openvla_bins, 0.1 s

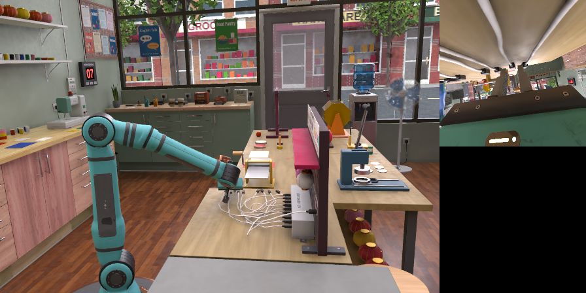R 54 206 1788, 7 38 92, -100 3 7, 22. Camera 611, -4 -98 -22

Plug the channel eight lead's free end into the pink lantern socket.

128 128 128 128 128 128 51
